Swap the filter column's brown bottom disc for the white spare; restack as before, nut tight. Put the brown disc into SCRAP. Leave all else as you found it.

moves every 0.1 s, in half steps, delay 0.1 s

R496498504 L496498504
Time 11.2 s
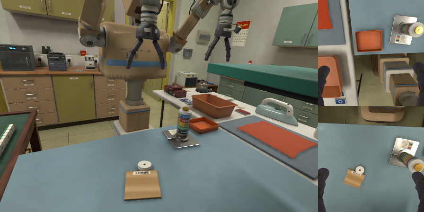C521 R489516407500600500587500549126t500426646i500574647e439444434 L572505449500600500413500451126t500575646i500426647e552441501

B500496499
R498498502 B500487495
B499474489
L490498499 B498461484
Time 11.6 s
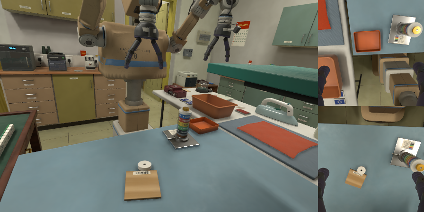C521 R488516407499600500587501549126t500426646i500574647e437444433 L571505448500600500413500451126t500575646i500426647e550441500

B497451480
B497442477
B497437474
B497435473
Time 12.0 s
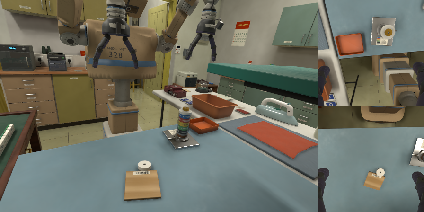C521 R459516394500600500590500543126t500426646i500574647e414444426 L544505430500600500410500457126t500575646i500426647e531441486

B496436474
B496440476
B497447479
B498456482
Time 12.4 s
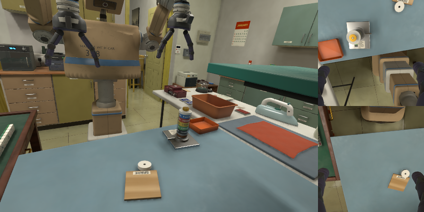C521 R426516384500600500593500537126t500426646i500574647e384444419 L514504413500600500407500464126t500575646i500426647e506441470

B499468487
B499482492
hold
hold
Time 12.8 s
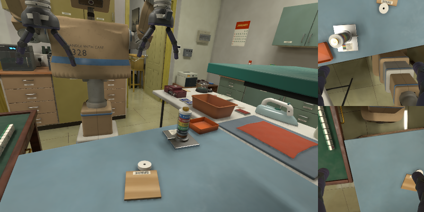C521 R411516380500600500594500533126t500426646i500574647e368444416 L500505406500600500406500467126t500575646i500426647e491441462

hold
R494498501
hold
hold
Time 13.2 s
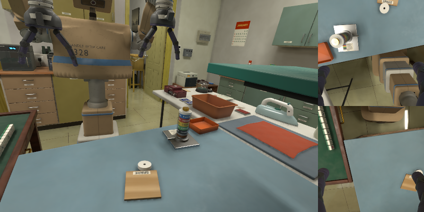C521 R412516380500600500594500533126t500426646i500574647e368444416 L501505406500600500406500467126t500575646i500426647e491441462

hold
hold
L505508507500504500500t500496500i500505500
L511518509500510500500t500488500i500512500
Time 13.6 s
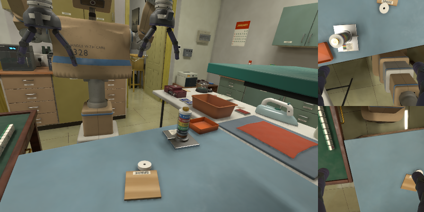C521 R412516380500600500594500533126t500426646i500574647e368444416 L501505406500600500406500467126t500574646i500426647e491441462

L525538512500514500500t500488500i500512500e541504514
L537554515500518500500t500490500i500511500
L549568518498520500500t500493500i500511500
L555576519498520500500t500495500i500511500
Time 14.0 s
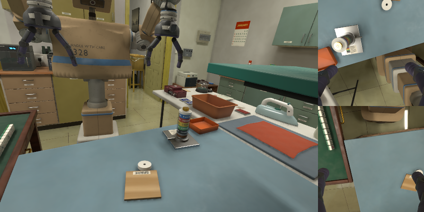C521 R412516380500600500594500533126t500426646i500574647e368444416 L508514408500600501403500478105t500561646i500440647e499442465

L558582521498518500500t500495500i500511500
L556580521500518500500t500494500i500511500
L556580521500518500500t500493500i500511500e552550501
L555578519500520500500t500492500i500511500e548556498
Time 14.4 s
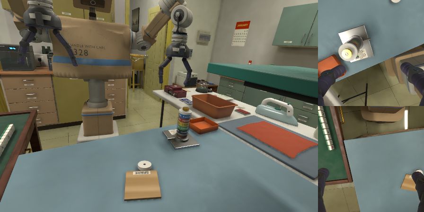C521 R413516380500600500594500533126t500426646i500574647e368444416 L520532412500600501400500491085t500554646i500453647e513449467

L551572519498520498500t500492500i500512500e542554500
L543560516498518498500t500492500i500512500e534548499
L531544513498516500500t500492500i500505500e524538498
L517524508500512500500t500492500i500505500
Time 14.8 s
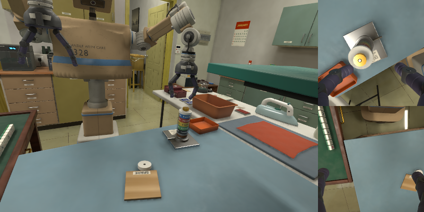C521 R413516380500600500594500534126t500426646i500574647e367444416 L530545415500600500400500504065t500546646i500465647e522459468

L506510505t500489500
Lt500500499
Lt500490498i500518496
Lt500495500i500501500
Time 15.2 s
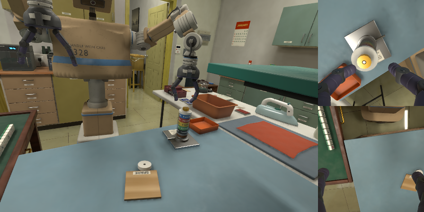C521 R412516380500600500594500533126t500426646i500574647e367444416 L533549416500600500400500509051t500537646i500469647e524462468

Lt500486498i500517495
Lt500499501i500492501
L496494504
L494492503
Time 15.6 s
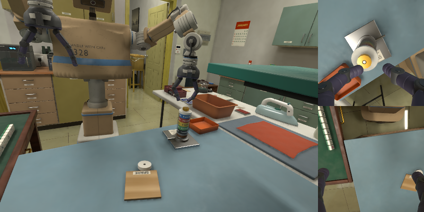C521 R413516380500600500594500533126t500426646i500574647e368444416 L533549416500600500400500509033t500527645i500478645e524462468

L494494503i500495501
hold
hold
L502506504500498500500
L510516505500494500500
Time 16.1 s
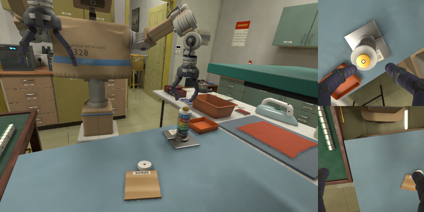C521 R412516380500600500594500533126t500426646i500574647e367444416 L532549416500600500400500509044t500530646i500470646e524461469

L516530505500490500500
L518540506498486500500e515540493
L510538505498486498500e513540491
L502528504500490498500
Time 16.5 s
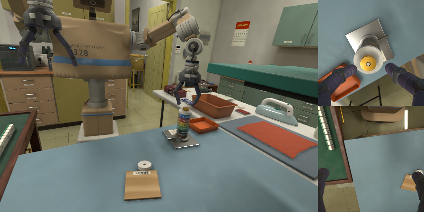C521 R412516380500600500594500533126t500426646i500574647e368444416 L535554417499600501400499504044t500530646i500470647e526466468

L496510502500494500500
hold
hold
hold
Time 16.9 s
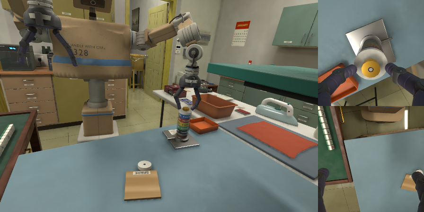C521 R412516380500600500594500533126t500426646i500574647e367444416 L536559417500600500400500497044t500530646i500470647e527469468

L498498502t500494500i500506500
Lt500496499i500505499
L498498504t500483495i500524493
L498496504t500495500i500505500
Lt500497501i500502501
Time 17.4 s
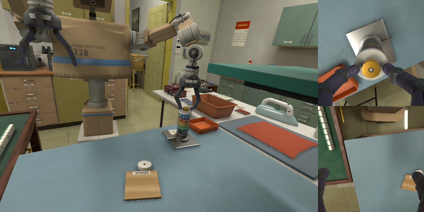C521 R413516380500600500594500533126t500426646i500574647e367444416 L536559417500600500400500497035t500526646i500475646e527469468

Lt500491498i500513496
Lt500476489i500535482
Lt500465479i500549465
hold
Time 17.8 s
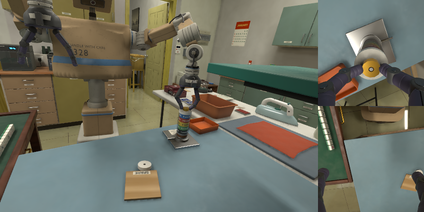C521 R412516380500600500594500533126t500426646i500574647e367444416 L536559417500600500400500497023t500520645i500481645e527469468

Lt500464479i500549466
hold
hold
L498496502500478500500
L498496502500452500500
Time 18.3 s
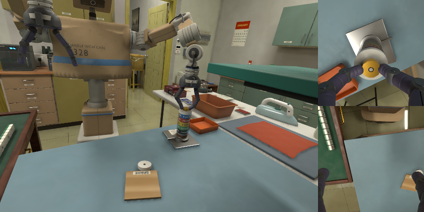C521 R412516380500600500594500533126t500426646i500574647e367444416 L536559417500600500400500497022t500519645i500481645e527469468

L498496502500424500500
L498496502500406498500
L498496502500394498500
L498496502500392500500
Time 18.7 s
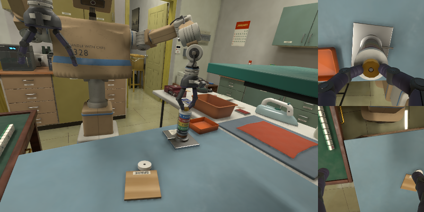C521 R412516380500600500594500533126t500426646i500574647e368444416 L536559417500600500419500442022t500519645i500481645e528472468

L498496502500392500500
L498496502500392500500e498504498
L498496502500392498500
L498496502500394498500e495500493
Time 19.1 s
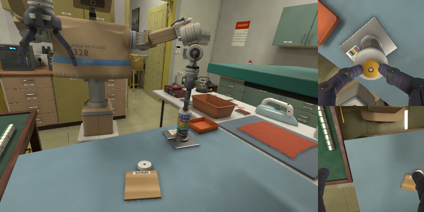C521 R412516380500600500594500534126t500426646i500574647e368444416 L536559417500600500483500401022t500519645i500481645e529474468

L498496502500394500500
L498496502500390500500e496500496
L498496502500390500500e494496495
L498496502500394498500
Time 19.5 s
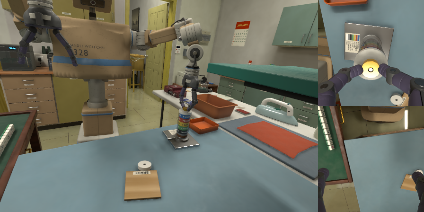C521 R412516380500600500594500533126t500426646i500574647e368444416 L536559417500600500557501418022t500519644i500481645e529475468

L498496502500392498500e496502496
L498496502500392500500
L498496502500394500500t500466480i500550464e496500496
L498496502500392500500
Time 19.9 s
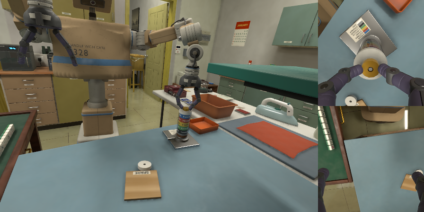C521 R412516380500600500594500533126t500426646i500574647e368444416 L536559417499600500598501481022t500519644i500481645e529475468

L496496502500390498500e494496495
L498496502500390498500
L498496502500392500500e496500496
L498496502500392500500
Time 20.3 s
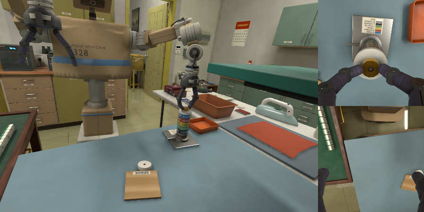C521 R412516380500600500594500533126t500426646i500574647e368444416 L536559417500600500583500556022t500519644i500481645e529474468

L498496502500392500500e495498493
L498496502500392500500
L498496502500390498500e496498498
L498496502500390498500e494496495
